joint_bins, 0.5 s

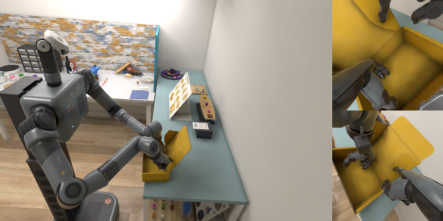R joints 40 47 -52 109 48 -72 31, 548 -96 984, -19 -10 -98, 84 50 -21, 5, tips 39 70 102, 33 143 96, 6 41 64, -13 38 60. L joints 26 18 -40 92 24 -92 46, 517 66 896, -45 0 -89, -89 1 45, 64, tips 17 -7 123, 27 -87 125, 6 -88 125, -16 -87 121. Torso joints 775. Base. Camera 576 -792 1838, -1 83 -56, 100 5 7

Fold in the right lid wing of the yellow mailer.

134 154 142 126 195 118 41 13 128 128 128 128 133 122 128 128 128 128 128 128 128 128 128 128 128 128 128 196 128 128 128 128 129 128 128 128 128 128 128 128 128 128 128 128
